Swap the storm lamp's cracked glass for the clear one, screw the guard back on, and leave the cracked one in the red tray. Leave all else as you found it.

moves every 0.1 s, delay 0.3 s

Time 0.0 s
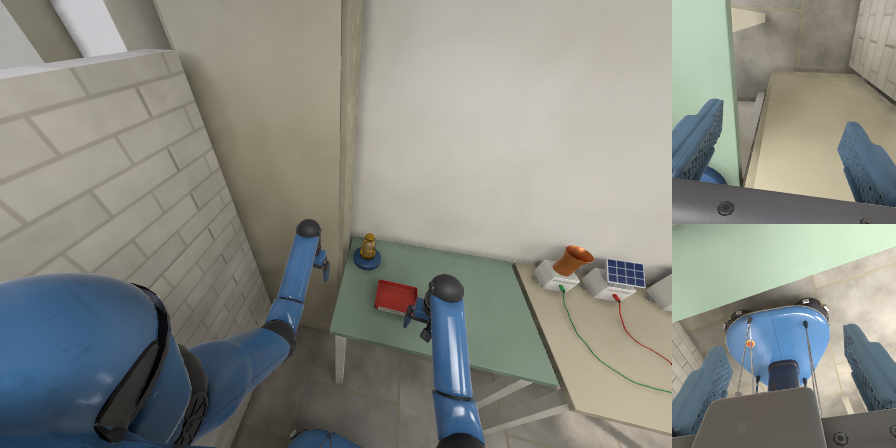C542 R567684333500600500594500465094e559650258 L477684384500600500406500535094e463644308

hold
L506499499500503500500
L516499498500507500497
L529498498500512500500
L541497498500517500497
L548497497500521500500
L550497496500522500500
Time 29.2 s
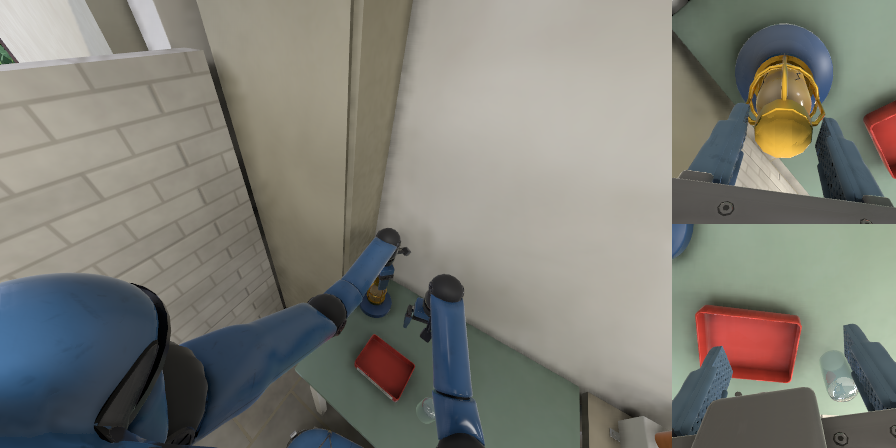C542 R567684333500600500594500465094e559650258 L540690382500600500508500400056e493628317

L500499499500551500500
L500499499500551500500
L500500500500551500500
L500500500500551500500
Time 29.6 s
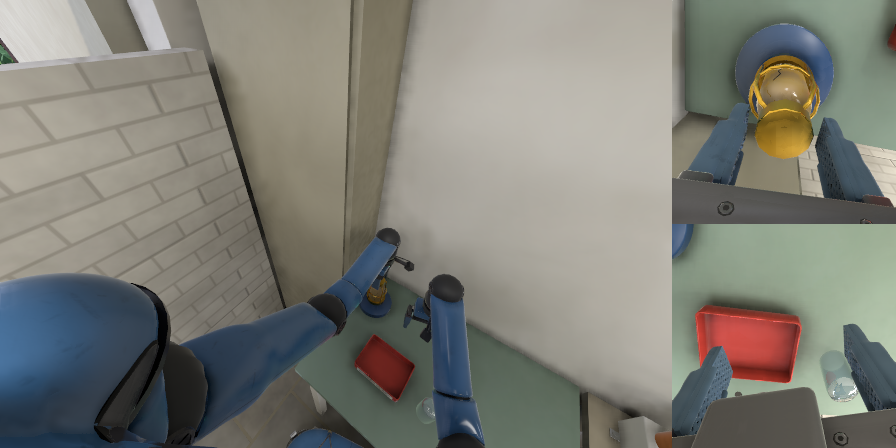C542 R567684333500600500594500465094e559650258 L540690382501600500428500431056e493628317

L500500500500551500500
L500499500500551500500
L500499500500551500500
L499500499500550500500
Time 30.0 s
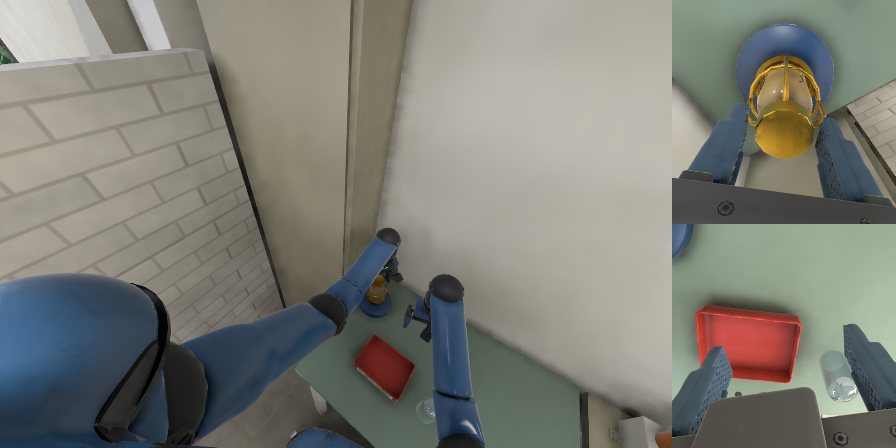C542 R567684333500600500594500465094e559650258 L540690382501600500400500491056e493628318

L499500499501543500500
L500500500501533500460
L500499500500519501460
L500499500500507501460
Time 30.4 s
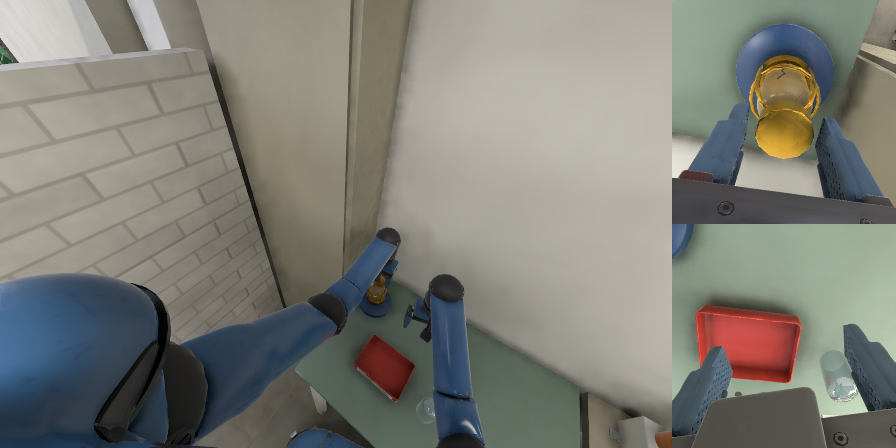C542 R567684333500600500594500465094e559650258 L540690382500600499422501562056e493627318

L500500500500501500500
L500500500500497500460
L500500499500485500490
L500500499500473499490
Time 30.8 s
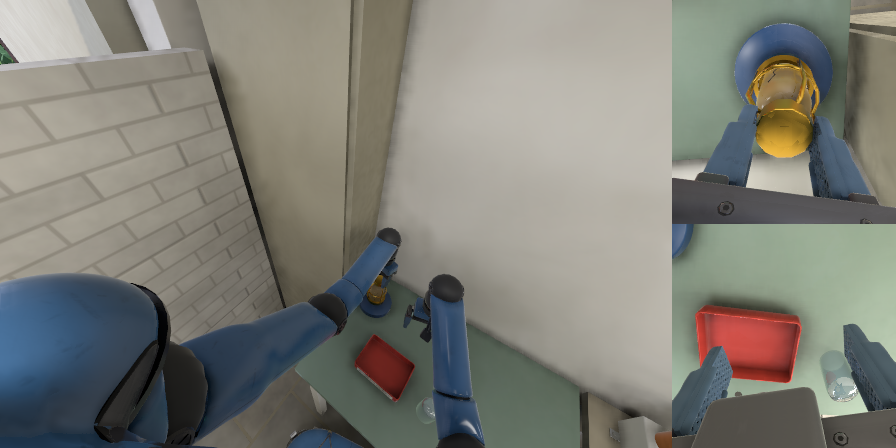C542 R567684333500600500594500465094e559650258 L540690382500600500439500579043e494628318

L500500499500461499490
L500500499500453500500
L500500499500449500500
L500499500500448499500
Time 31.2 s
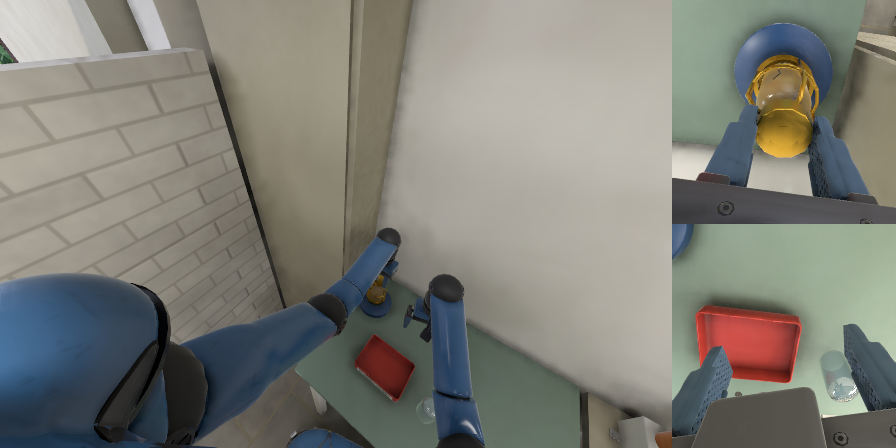C542 R567684333500600500594500465094e559650258 L540690382500600500414500551042e493628317

L500499500500449499500
L500499500500449499500
L500499500500448499500
L500499499500448499500
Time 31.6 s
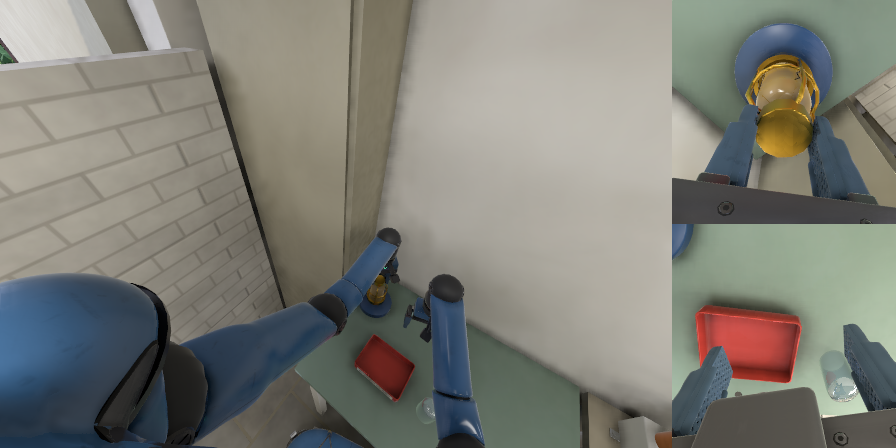C542 R567684333500600500594500465094e559650258 L540690382500600500401500485042e493628317

L500499499500449499500
L500499499500449499500
L500499499501448499500
L500499500501448500500
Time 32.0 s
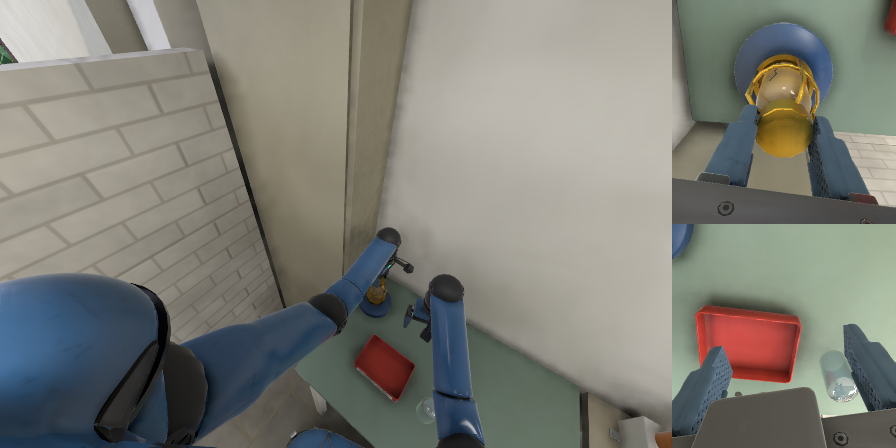C542 R567684333500600500594500465094e559650258 L540690382500600500441500420042e493628317

L500499500501448500500
L500499499501450500500
L500499499501458500500
L500498499501467500500
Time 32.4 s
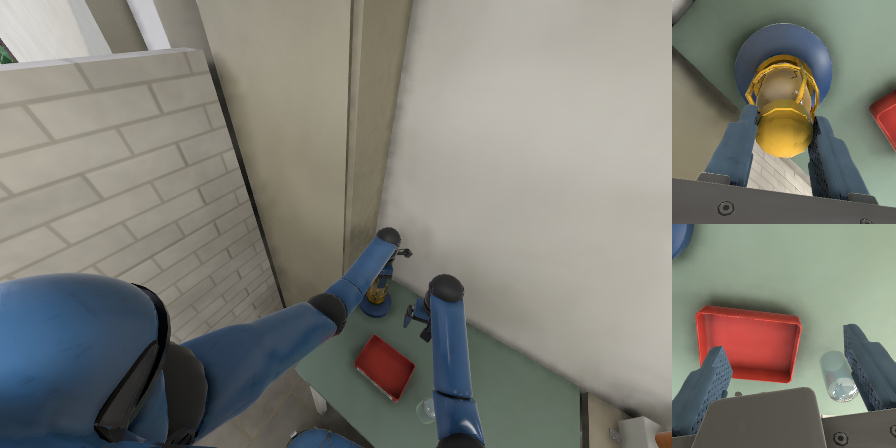C542 R567684333500600500594500465094e559650258 L540690382500600500515500401042e493628317

L500497500500481500500
L500495500
hold
hold
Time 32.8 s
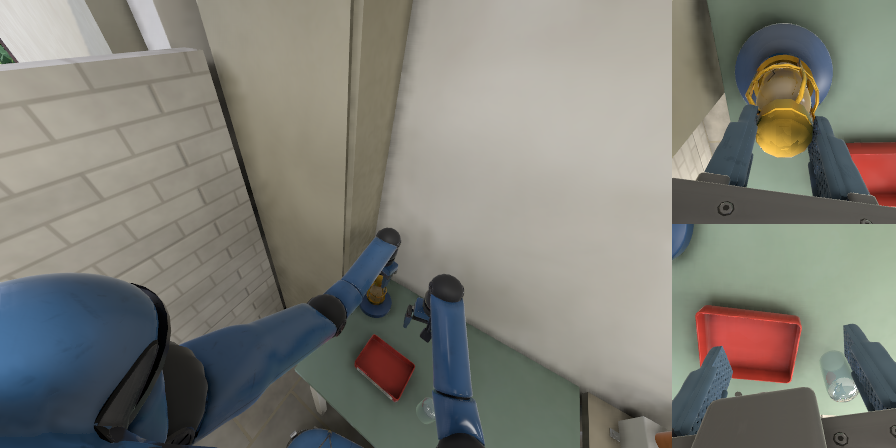C542 R567684333500600500594500465094e559650258 L540690382500600500568500426042e493628317

hold
L500488500
L500476500
L500465499
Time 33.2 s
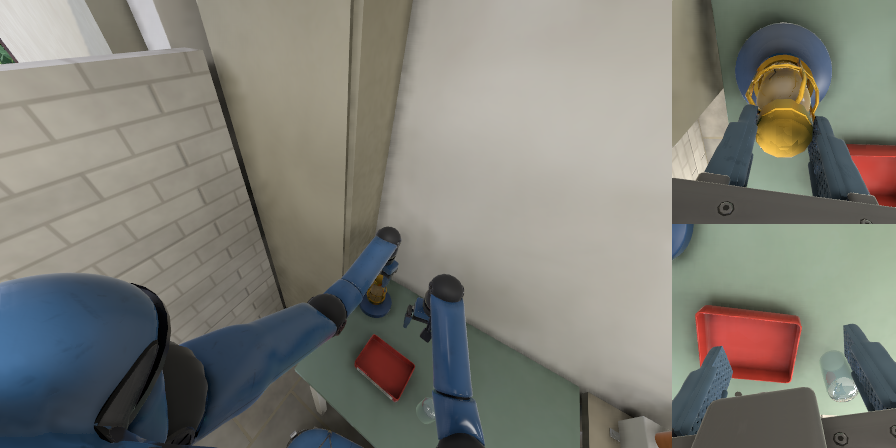C542 R567684333500600500594500465094e559650258 L540689382500600500568500427042e493628317

L500459499
L500459499
R499500501 L498463498501500500500
R495501508502498500500 L490475491503499498500
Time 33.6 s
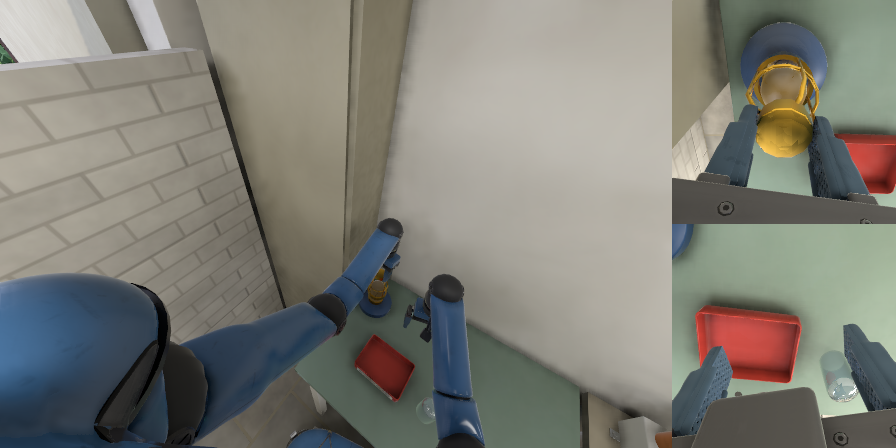C542 R567684333500600500594500465094e559650258 L540675382500600500568500427042e494627318

R490502517504495500496 L482487482505499496500
R483504527506492500500 L472499474506498495500
R478506536508489500493 L465505470507498495500
R475506541510488500500 L461513471505497497500
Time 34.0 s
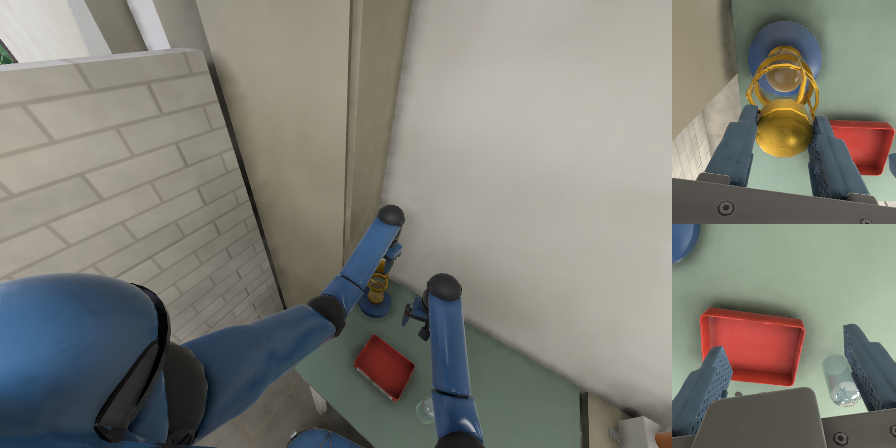C543 R565684337500600503595501468094e558650259 L536664378503600505568501427042e490632314

R475506542511488499497 L460519473501496499500
R476507543511487498500 L461524475498495501500
R476507543510487498497 L460526478497495502500
R476507542510488498500 L459525482496494503500
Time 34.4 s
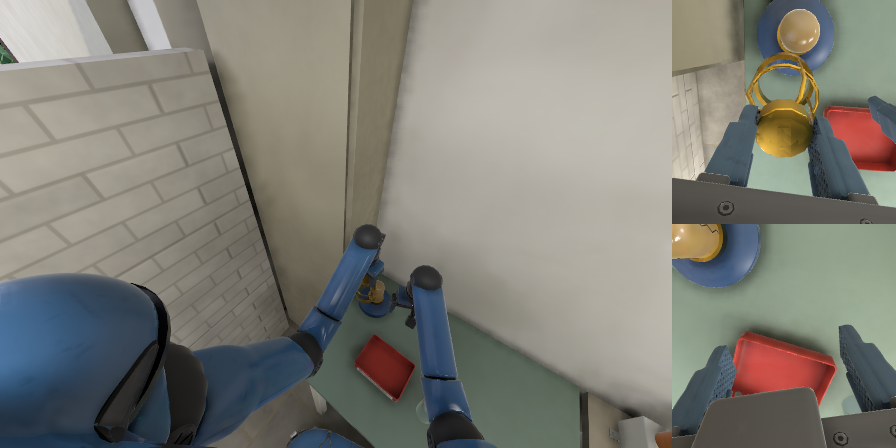C542 R555687354499599516599504485084e556646267 L521669365508599512572503431042e477647298

R478506539510489498500 L460523486496492503500
R482504530508492498500 L468518492496493502500
R488502520505494499500 L477511496497495502500
R494501510503497500500 L488504499
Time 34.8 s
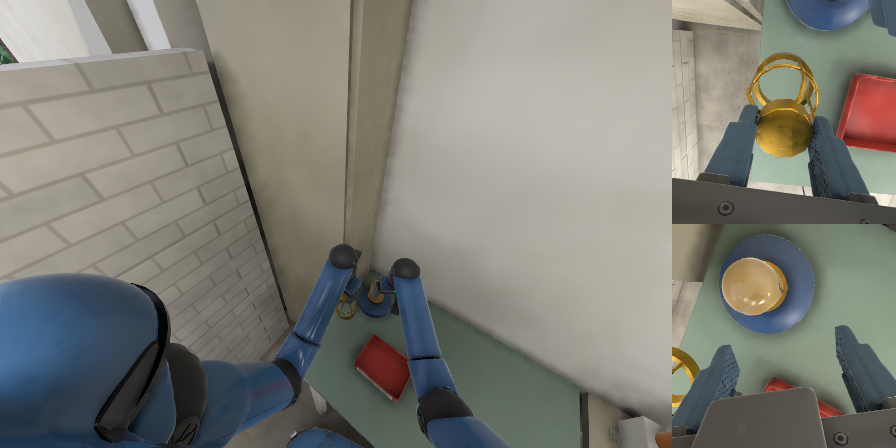C542 R544691372497596529600501504081e551641275 L503681357504600507578502438042e466652287

hold
hold
L501499499
hold
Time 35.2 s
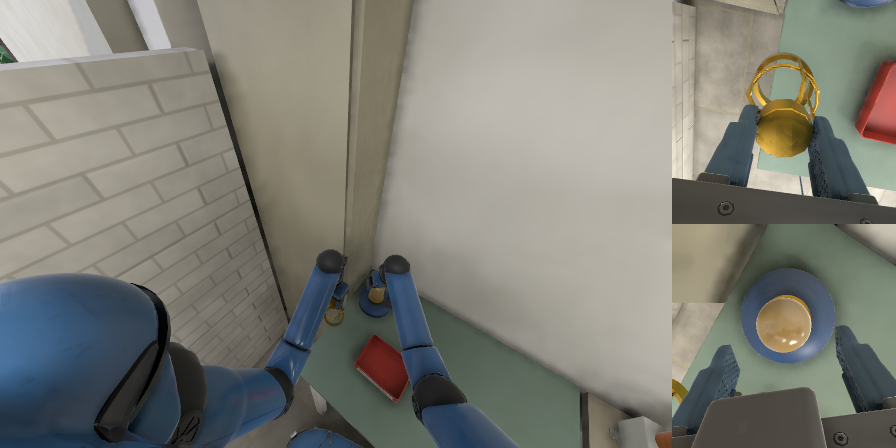C543 R541692378497594534600500509081e551639278 L497684356502600505581501441042e464653285

R500499500
hold
R500499500
hold
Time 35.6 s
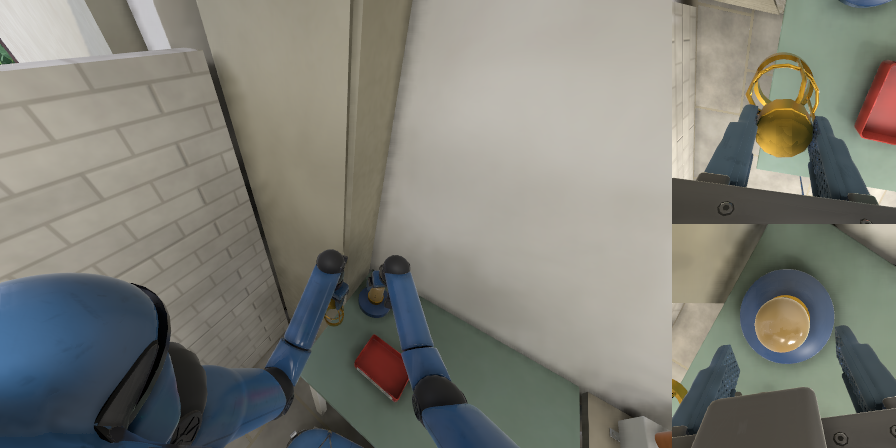C542 R541692378497594534600500509081e550639278 L497684356502600505581501441042e464653285

hold
R499510503500500500497
R498521507500500499495
R498531511
R498535512
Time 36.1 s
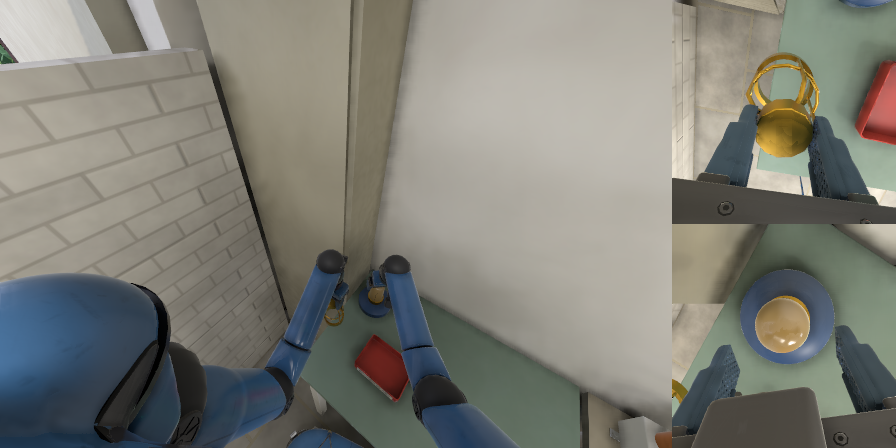C542 R541693379497594534600500509081e550639279 L497684356502600505581501441042e464653285

R499530511501500500495
R500522508
R500511504500500500495
hold
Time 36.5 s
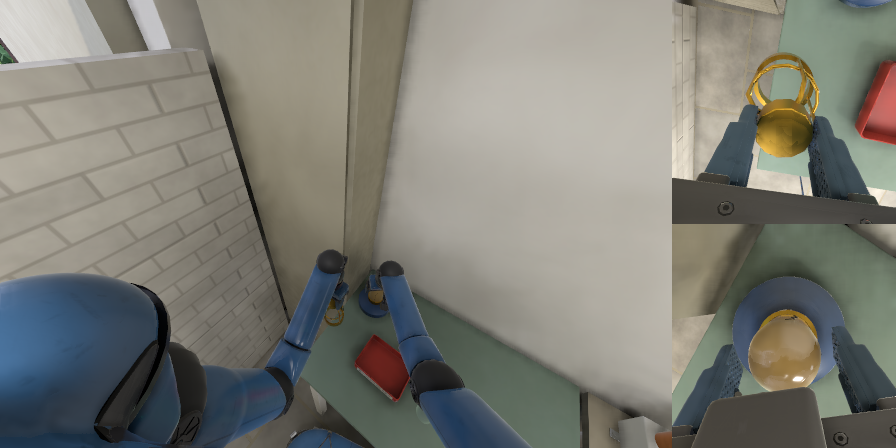C543 R540707383497594534600499509071e549633286 L497684356502600505581501441042e464653285

hold
R500499498501500500495
R500500499
R500500500500500500495
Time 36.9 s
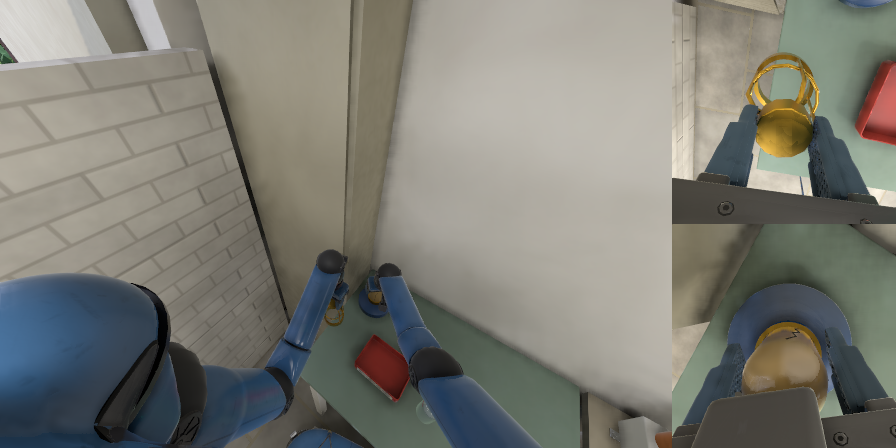C542 R540710385497594534600499509066e549631289 L497684356502600505581501441042e464653285

hold
R500499500500500500495
hold
hold
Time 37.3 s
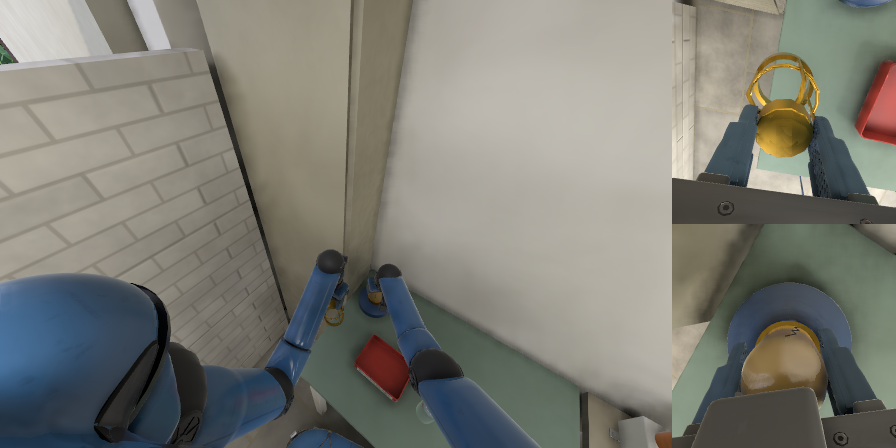C542 R540710385497594534600499509056e549631288 L497684356502600505581501441042e464653285

hold
R500491499
R500481499
R500470499
R500463499
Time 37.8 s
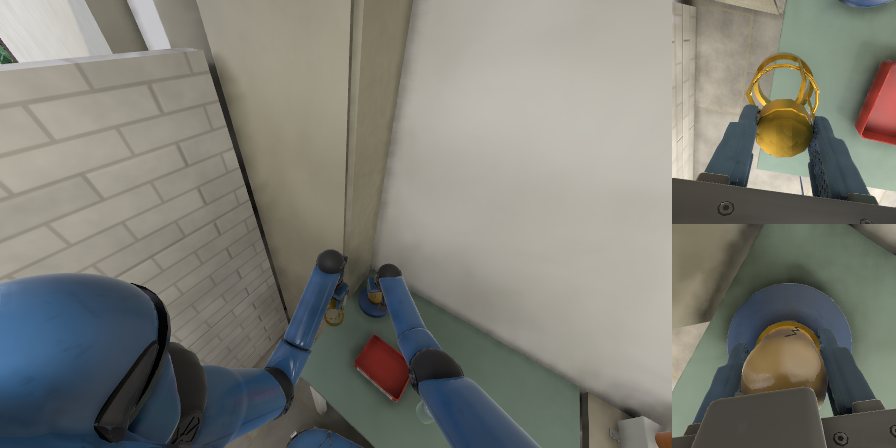C542 R540709384497594534600499509055e549632287 L497684356502600505581501441042e464653285

R500466492
R500473484500499500500
R499486471
R499497460500499500500
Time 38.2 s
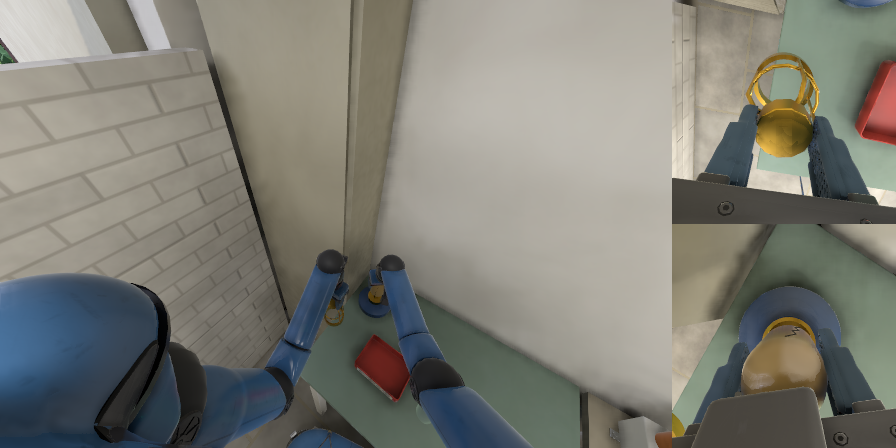C542 R540695383497594535600499509055e550636283 L497684356502600505581501441042e464653285

R500507453499499500500
R500512450499499500500
R499515450500498500500
R499517451
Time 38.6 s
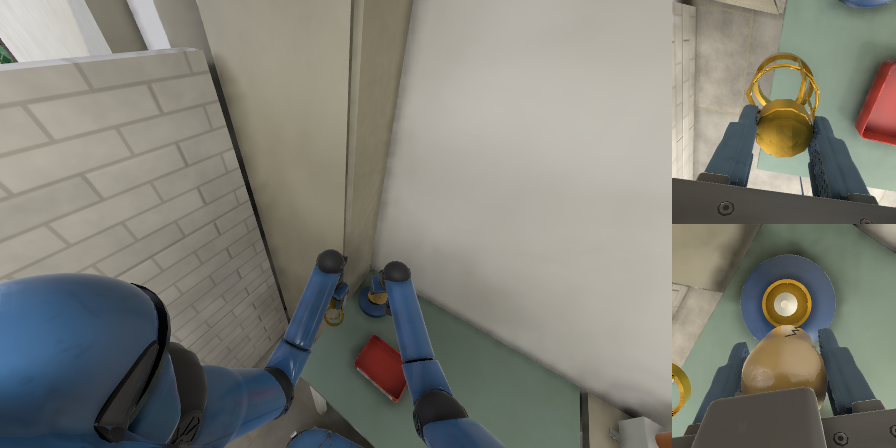C543 R540692367497594534599499511055e551646268 L497684356502600505581501441042e464653285

R500518451
R500518451499499500500
R500518453500498500500
R500517456
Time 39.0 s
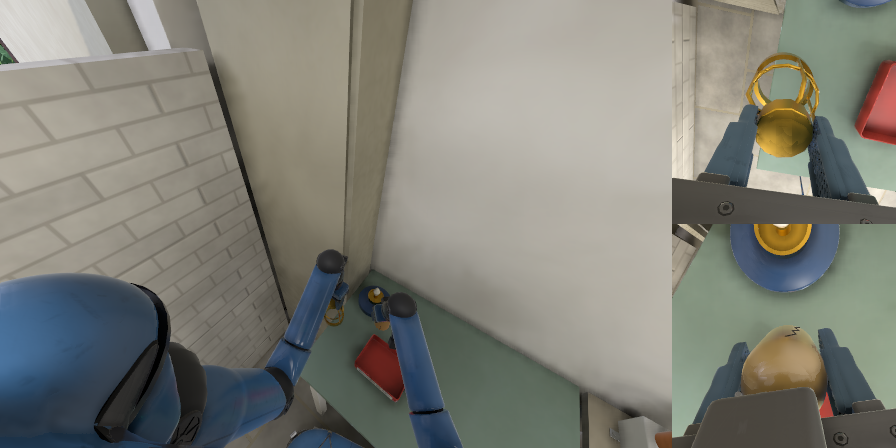C542 R540699345496594534599499513055e553654246 L497684356502600505581501441042e464653285

R500513464
R500508476499499500500
R500504488
hold
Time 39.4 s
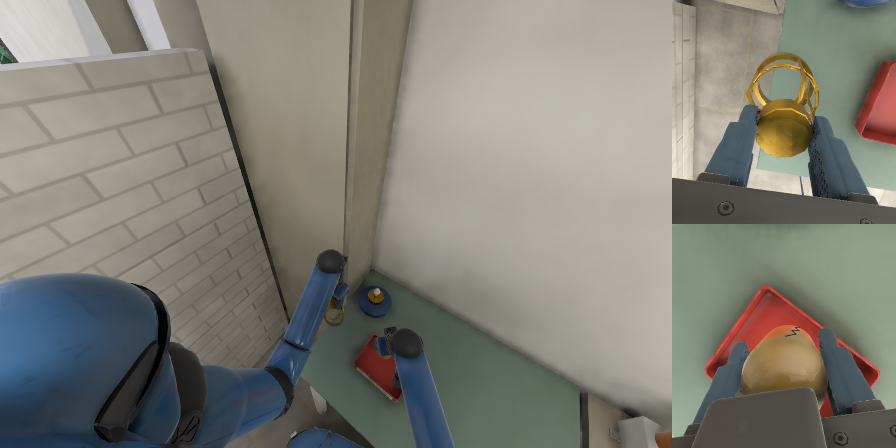C542 R541706328496594534599499514055e554656231 L497684356502600505581501441042e464653285

hold
hold
R500509499
R500519498501500501500
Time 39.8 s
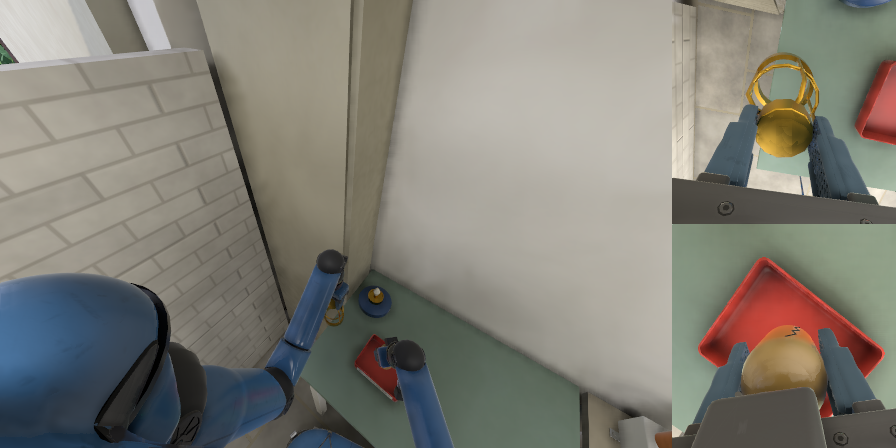C543 R541708324495594534599499515055e555656225 L497684356502600505581501441042e464653285

R500523498
R500522499
R500518500
R500512500
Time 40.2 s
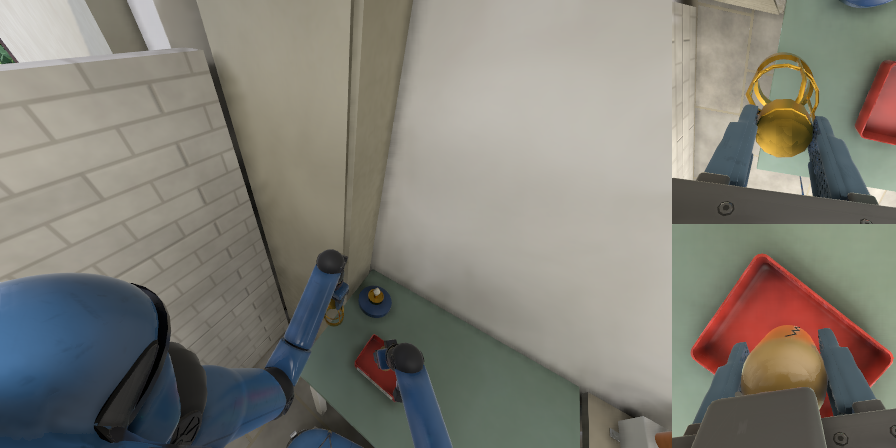C542 R541715323495594534599500515055e555656224 L497684356502600505581501441042e464653285

R500506500
hold
hold
hold
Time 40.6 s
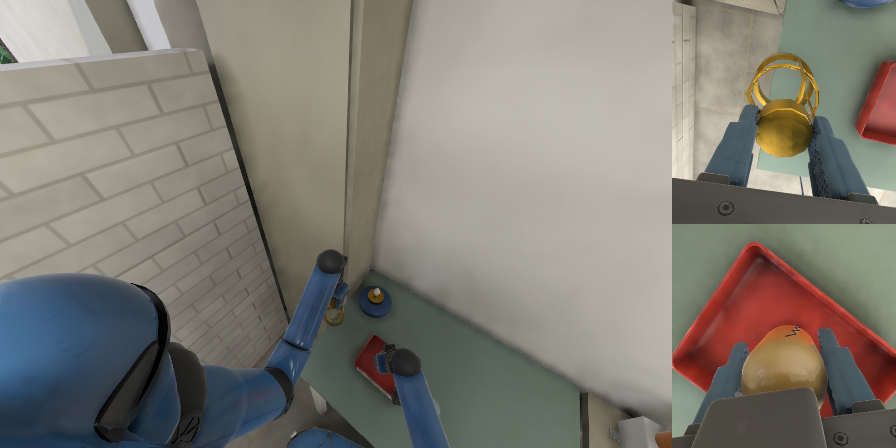C543 R541720323495594534599500515055e555656224 L497684356502600505581501441042e464653285

R500500499
R500501499
hold
hold
R500502499499501500525
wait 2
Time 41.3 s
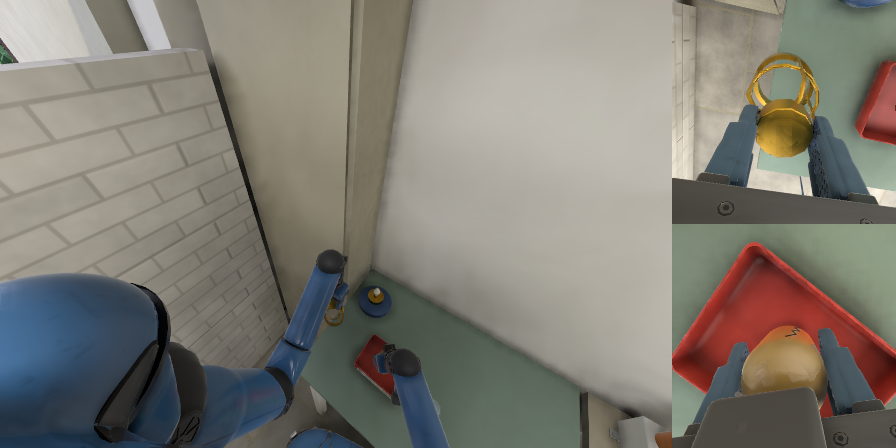C542 R541721324495594535599500515055e555656225 L497684356502600505581501441042e464653285

hold
hold
hold
hold
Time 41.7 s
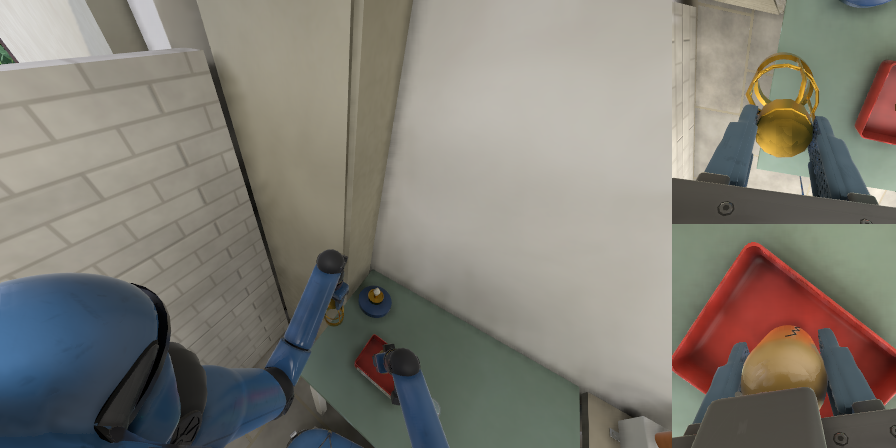C542 R541721323495594534599500514068e555656225 L497684356502600505581501441042e464653285

hold
R500493499
R500482499
R500470500
R500460500
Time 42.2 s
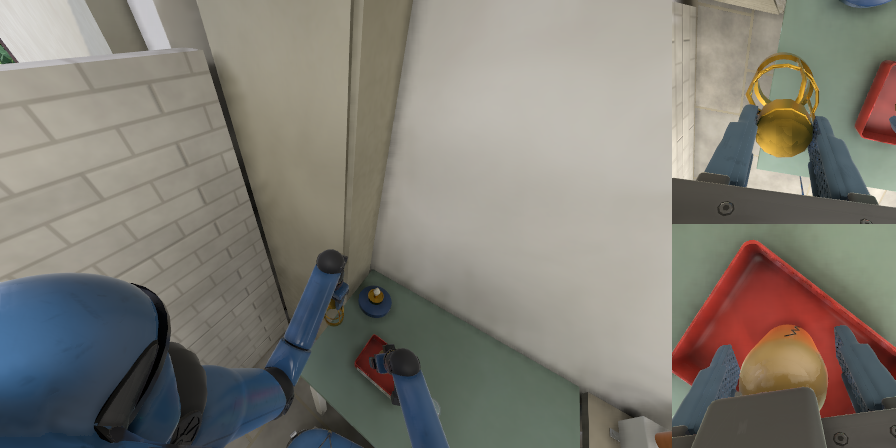C542 R541721323495594534599500514080e555656225 L497684356502600505581501441042e464653285

R503461495500501500500
R509472486500503500500
R517485475500506500500
R525494464500509500500
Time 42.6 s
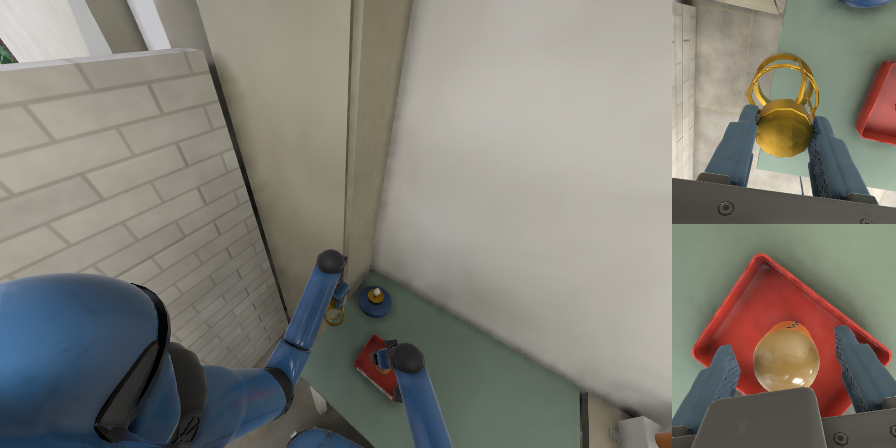C542 R541709323495594534599500514080e555656224 L497684356502600505581501441042e464653285

R529500457500511500500
R531503455500512500500
R531504455500512500500
R530504455500512499500
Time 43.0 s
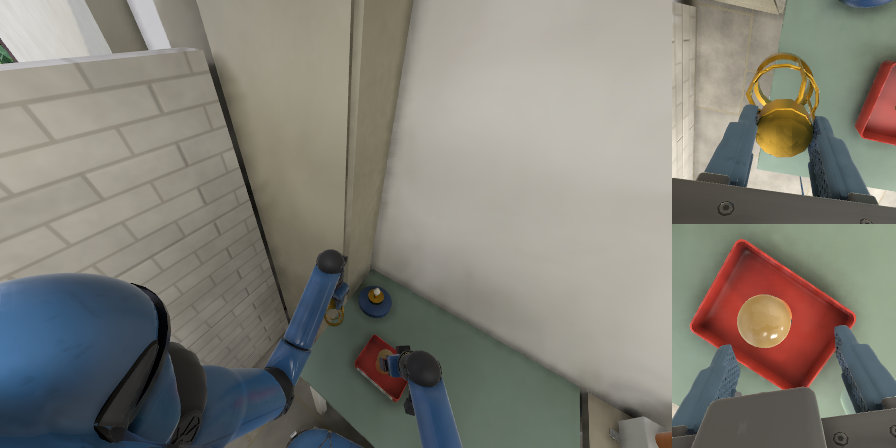C543 R548701313498594534600500506080e556655214 L497684356502600505581501441042e464653285

R525504462500510499500
R519504472500508500500
R512502483500505500500
R505501493
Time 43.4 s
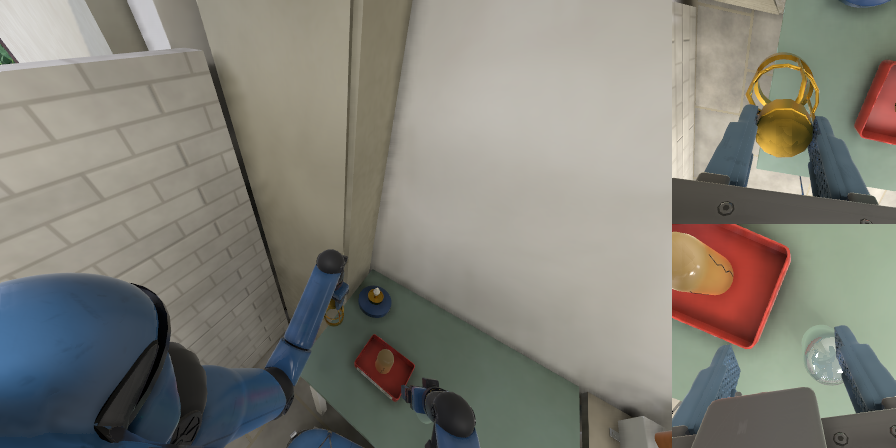C542 R561702294504594534599501488080e552650194 L497684356502600505581501441042e464653285

hold
hold
hold
hold
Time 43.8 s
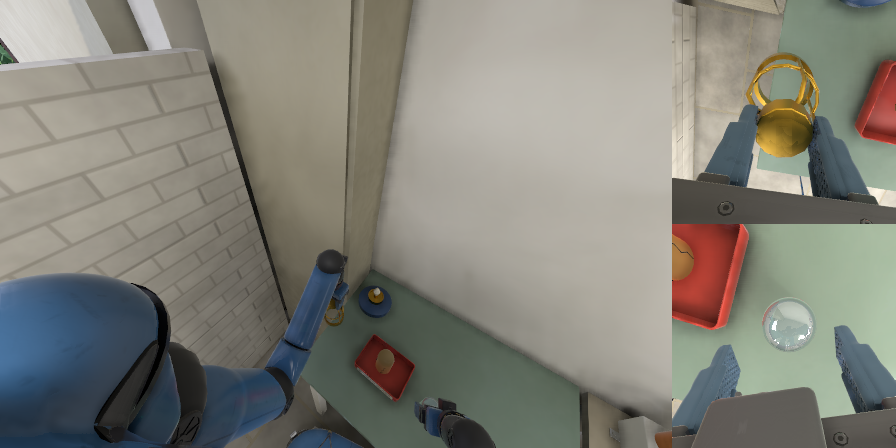C542 R567703285506594534598501480080e547647187 L497684356502600505581501441042e464653285

R502510502500501500500
R504522505500502499495
R505531509
R504535511
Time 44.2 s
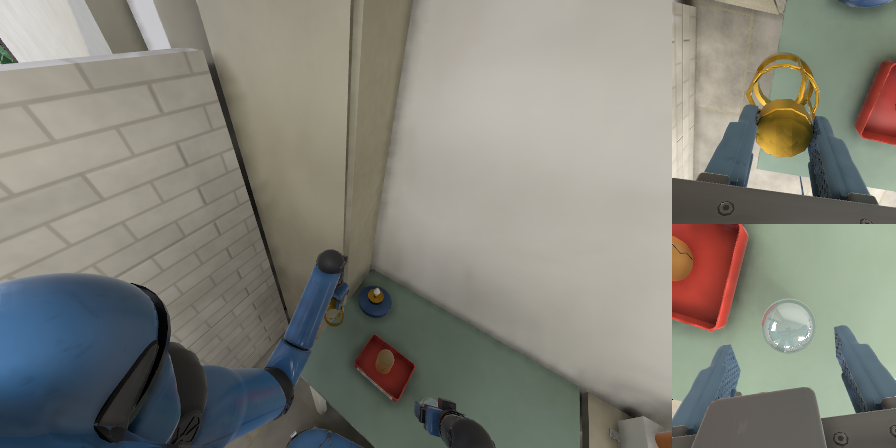C542 R567703285507594534598500480080e547647187 L497684356502600505581501441042e464653285

R504530510500500500495
R502521507
R501511504500500500496
R500503500
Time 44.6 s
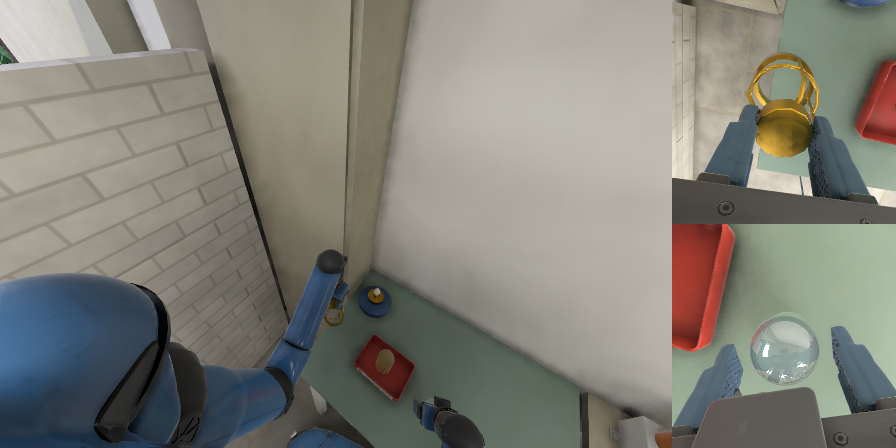C542 R569716289508594534598500478075e548649192 L497684356502600505581501441042e464653285

hold
R500499499500500500495
hold
R500500500500500500495
